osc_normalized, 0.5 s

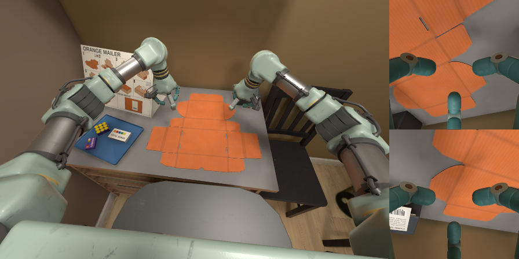R 640 -142 128, 24 14 -96, 15 97 18, 48, tips 0 -32 133, 27 16 132, -27 16 132. L 607 162 135, 0 -11 -99, 0 99 -11, 47, tips 0 32 133, 28 -16 133, -28 -16 133. Base. Head 5 52. Camera 103 7 614, 61 5 -79, 9 -100 0

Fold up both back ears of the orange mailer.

[-0.136, -0.096, 0.023, -0.052, 0.228, 0.192, 0.33, 0.000, 0.000, 0.000, 0.000, 0.000, 0.000, 0.000, 0.000, 0.000, 0.000, 0.000, 0.000, 0.000, 0.000, 0.000, 0.32, 0.000, 0.000, 0.000, 0.000, 0.000, 0.000, 0.000, 0.000, 0.000, 0.000, 0.000, 0.000, 0.000, 0.000]
